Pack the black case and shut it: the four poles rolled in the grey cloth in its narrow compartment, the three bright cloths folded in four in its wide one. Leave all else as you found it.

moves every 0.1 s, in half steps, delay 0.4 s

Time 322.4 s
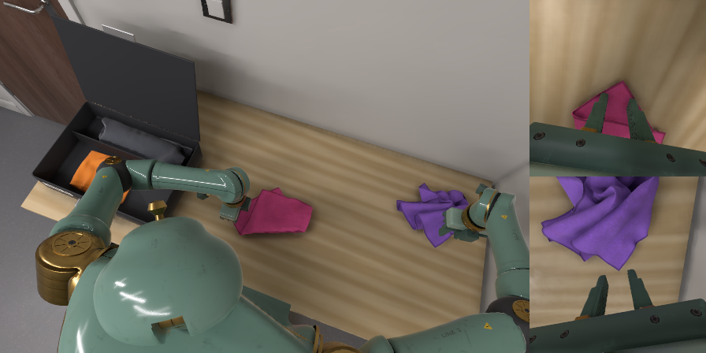C566 R629743317500600499598500479031e604660255 L479761337500600500529500596030e407705342

L500502500
L499504498
L499504498
L499506498
hold
L499504498500500500494
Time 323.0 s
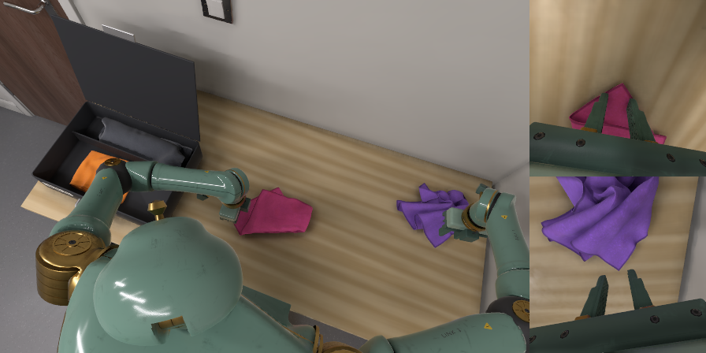C566 R629743317500600499598500479031e604660255 L478762337500600500529500596030e407706342

hold
hold
hold
L499504498500500500495
hold
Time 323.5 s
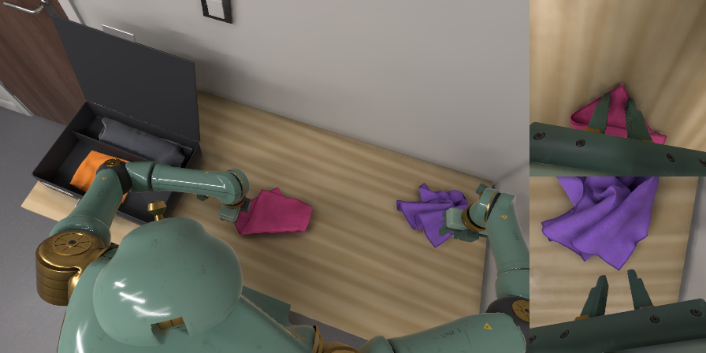C566 R629743317500600499598500479031e604660255 L478762337500600500529500596024e407706341

hold
hold
L500504500500500500495
hold
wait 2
L499506498500498500495
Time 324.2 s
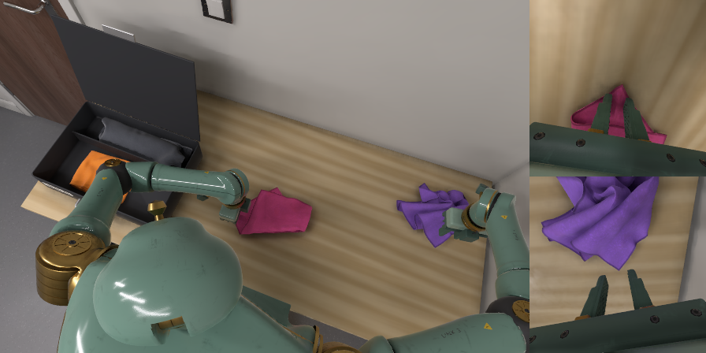C566 R629743317500600499598500479031e604660255 L478762337500600500530500596019e407706341

hold
L497506499
L498506501
L498506501501500502497
hold
L498504501500500500503
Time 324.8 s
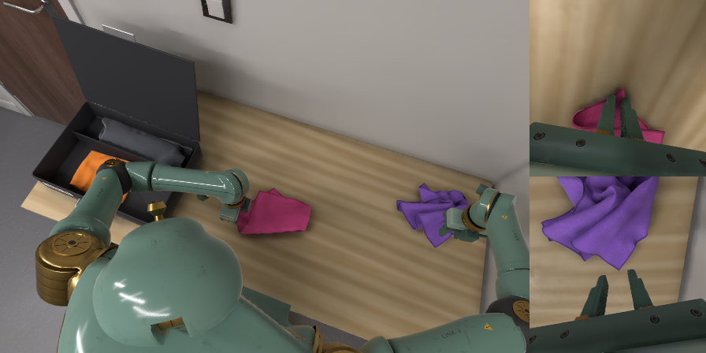C566 R629743317500600499598500479031e604660255 L479762337500600500529500596009e407706341

hold
L497504499501500502495
L497506499
hold
L498504501500500500500
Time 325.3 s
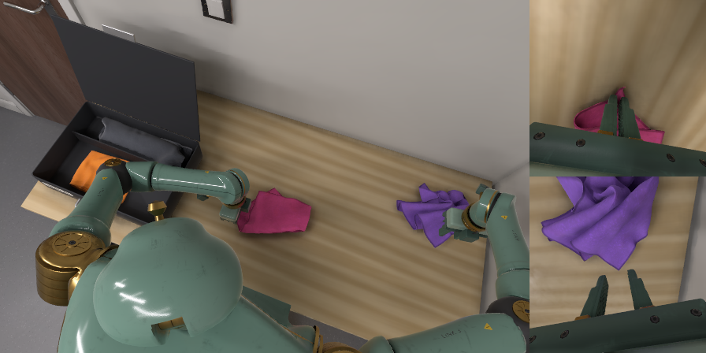C566 R629743317500600499598500479031e604660255 L479762337500600500529500596006e407706342

hold
hold
hold
hold
hold
